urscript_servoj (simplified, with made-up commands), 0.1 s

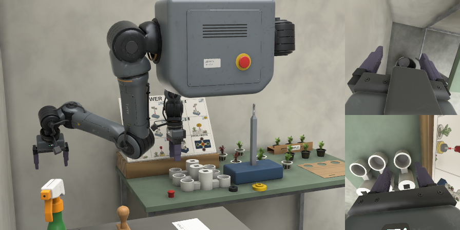R joints 85 2 -128 64 -53 10 -110, 534 -58 101, 0 0 -100, 100 -4 0, 60. L joints 15 -11 38 104 55 -88 -95, 448 460 151, 43 0 -90, 0 -100 0, 94. Torso joints 558. Base. Camera -1228 534 624, 93 -31 -18, -32 -95 -2
right: servoj([1.4763, 0.0420, -2.2331, 1.1224, -0.9228, 0.1796, -1.9229])
right: rq_move(92)
left: servoj([0.2577, -0.1842, 0.6662, 1.8172, 0.9667, -1.5395, -1.6523])
left: rq_move(0)
set_torso([0.558])
set_base([0.000, 0.000, 0.0000])

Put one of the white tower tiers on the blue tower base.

right: servoj([1.4012, 0.0054, -2.2640, 1.0197, -0.8827, 0.1843, -1.9529])
left: servoj([0.2570, -0.1834, 0.6661, 1.8177, 0.9668, -1.5404, -1.6523])
